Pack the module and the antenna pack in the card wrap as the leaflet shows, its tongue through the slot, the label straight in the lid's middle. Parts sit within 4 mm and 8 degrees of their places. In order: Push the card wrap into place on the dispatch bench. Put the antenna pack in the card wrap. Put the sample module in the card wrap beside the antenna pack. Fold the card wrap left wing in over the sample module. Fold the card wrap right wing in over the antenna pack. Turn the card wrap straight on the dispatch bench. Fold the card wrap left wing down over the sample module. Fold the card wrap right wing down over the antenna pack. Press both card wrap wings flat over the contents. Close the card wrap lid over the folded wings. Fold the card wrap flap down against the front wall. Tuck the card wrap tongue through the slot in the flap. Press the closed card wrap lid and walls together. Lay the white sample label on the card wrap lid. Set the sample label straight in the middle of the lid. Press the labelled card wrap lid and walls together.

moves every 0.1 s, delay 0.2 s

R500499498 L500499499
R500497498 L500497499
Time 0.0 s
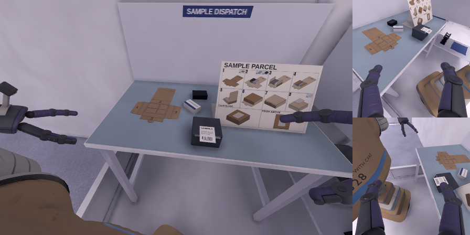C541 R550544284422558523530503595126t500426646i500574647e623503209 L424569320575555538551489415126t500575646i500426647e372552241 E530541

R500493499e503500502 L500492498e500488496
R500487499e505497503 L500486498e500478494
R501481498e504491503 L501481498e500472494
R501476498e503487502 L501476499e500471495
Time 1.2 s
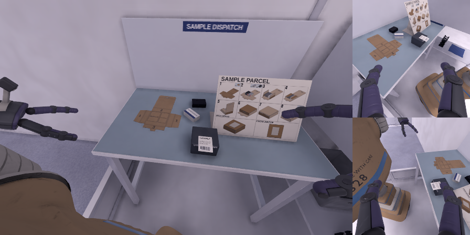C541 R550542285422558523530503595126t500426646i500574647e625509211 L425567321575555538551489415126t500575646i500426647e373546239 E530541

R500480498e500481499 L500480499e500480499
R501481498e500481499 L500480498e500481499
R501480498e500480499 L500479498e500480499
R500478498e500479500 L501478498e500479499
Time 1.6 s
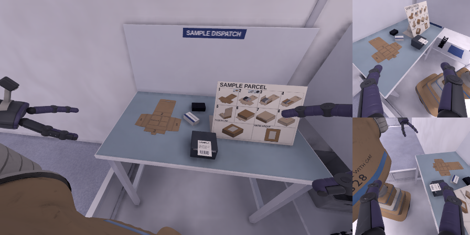C541 R550542285422558523530503595126t500426646i500574647e625508211 L425567322575555538551489415126t500575646i500426647e373545240 E530541

R500478498e500479500 L501478498e500478499
R500478498e500478500 L500478498e500478499
R500478498e500478500 L500478499e500478500
R500478499e500478500 L500478499e500478500
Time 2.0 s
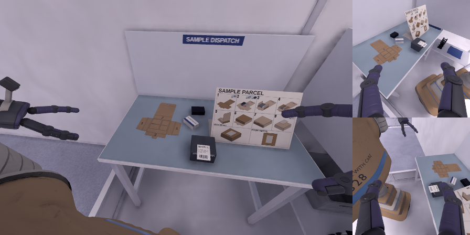C541 R551543286422558523530503595126t500426646i500574647e625508212 L425567322575555538551489415126t500575646i500426647e373545240 E530541

R500481499e500479500 L500481498e500479499
R500487498e501483500 L500486498e500483499
R500493498 L500492499e500491500
hold
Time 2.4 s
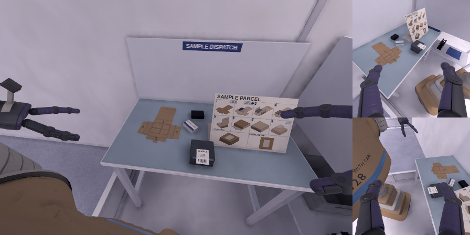C541 R551544286422558523530503595126t500426646i500574647e625508212 L425569322575555538551489415126t500575646i500426647e373545240 E530541

L500498498
hold
hold
hold
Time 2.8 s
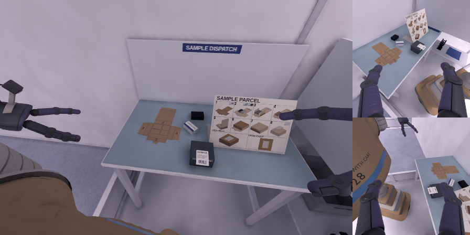C541 R551544286422558523530503595126t500426646i500574647e626508212 L425569322575555538551489415126t500575646i500426647e373544239 E530541

E489504
E463512
E428523
E396533
E375540
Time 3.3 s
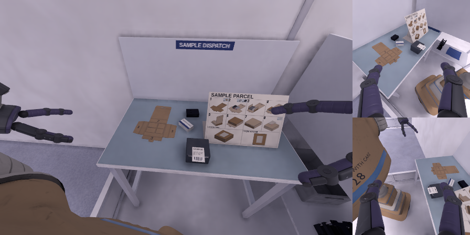C543 R546544290421558517523503597126t500426646i500574647e627507222 L418569317572555543557489419126t500575646i500426647e373544230 E526543

E369542
E380539
E406531
E443519
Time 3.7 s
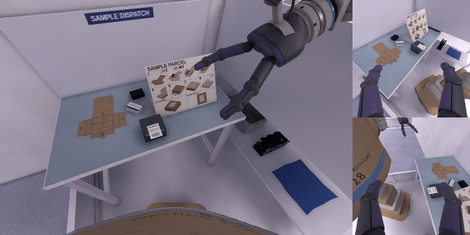C552 R512541306422558477473503596126t500426646i500574647e615504286 L387566268542555572590489457126t500575646i500426647e388541170 E497552

hold
hold
hold
hold
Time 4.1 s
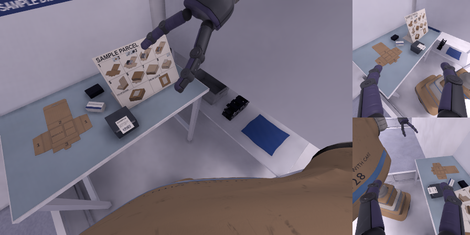C557 R492539308431558458449503586126t500426646i500574647e597502314 L381564239522555581598489481126t500575646i500426647e408539145 E482557

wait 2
B501500501
B504502509
B509506522
R500499500 B515510537
